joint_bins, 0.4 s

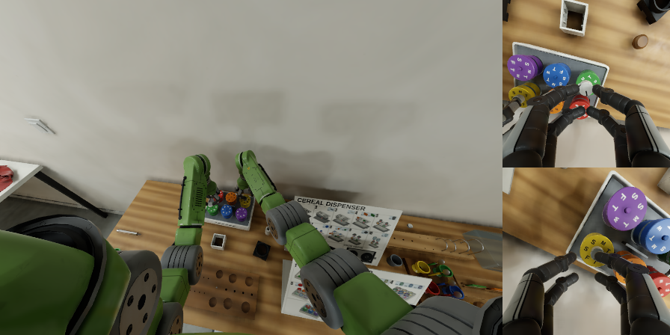R joints -33 38 19 29 148 104 60, 557 108 121, 0 0 -100, -50 86 0, 25, tips 18 -21 147, 18 20 145, -18 21 146, -18 -21 146. L joints 10 -16 55 70 126 141 36, 462 268 171, 0 0 -100, -18 98 0, 17, tips 18 15 147, 18 -18 146, -18 -8 143, -18 8 143. Torso joints 818. Base. Camera 108 14 880, 63 10 -77, 16 -99 0

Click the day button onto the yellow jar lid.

128 128 128 128 128 128 128 59 128 127 128 128 130 129 128 129 128 128 127 128 128 128 128 128 128 128 128 4 128 128 128 128 128 129 128 128 128 128 128 128 128 128 128 128
